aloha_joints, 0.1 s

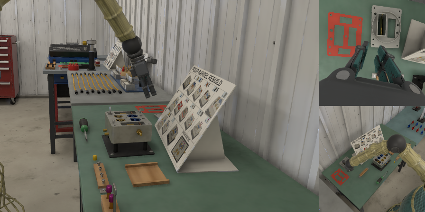R joints 138 -15 23 95 -41 -28 69, 808 87 113, 38 -7 -92, -16 -99 2, 27. Torso joints 587. Base. Camera 447 -1247 413, 29 92 -26, 96 -28 6
[2.413, -0.262, 0.398, 1.665, -0.713, -0.494, 1.205, 0.24, 0.587, 0.000, 0.000, 0.000]

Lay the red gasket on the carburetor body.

[2.317, -0.277, 0.441, 1.568, -0.939, -0.471, 1.309, 0.24, 0.587, 0.000, 0.000, 0.000]
